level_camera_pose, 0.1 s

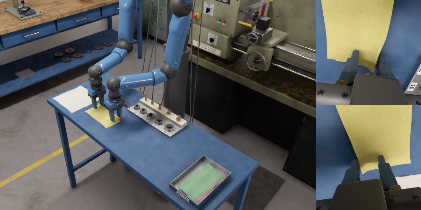R -323 1120 1504, 0 100 0, -73 0 -68, 38. L -206 1119 1388, 0 100 0, 73 0 68, 38. Base. Camera 1141, 2 59 80, 100 -3 0
R419780626500600500427500432038 L448780597500600500573500568038 B500500500

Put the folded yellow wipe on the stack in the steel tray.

R419780626500600500427500432032 L449780597500600500573500568032
